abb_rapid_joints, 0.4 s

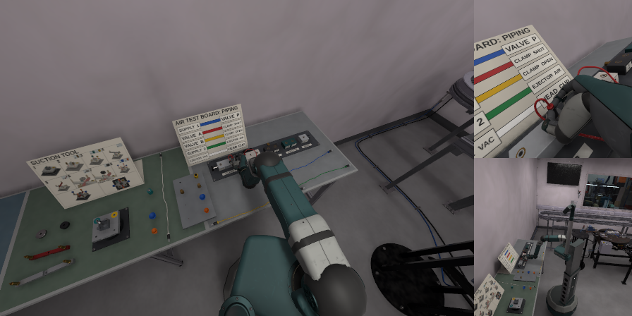R joints -35 89 77 -57 74, 599 422 920, 24 88 -42, 97 -26 2, 2, tips 19 34 106, 19 57 108, 6 45 62. Torso joints 876. Base. Head 18 55. Camera 9 195 1817, 55 18 -82, 31 -95 0
MoveAbsJ [-35.0,89.1,77.1,-57.3,73.8], vmax, fine, tool0;
g_MoveTo 1.9;
Set_thumb [18.7,34.3,105.8];
Set_index [19.3,57.5,107.6];
Set_middle [6.5,44.9,62.1];
Set_torso [876.2];
Set_base [0.0,0.0,0.0];
Set_head [17.9,54.9];

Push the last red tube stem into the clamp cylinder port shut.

MoveAbsJ [-35.0,89.4,76.9,-57.3,73.8], vmax, fine, tool0;
g_MoveTo 0.0;
Set_thumb [20.8,49.4,97.8];
Set_index [22.4,41.7,96.5];
Set_middle [6.5,44.2,62.7];
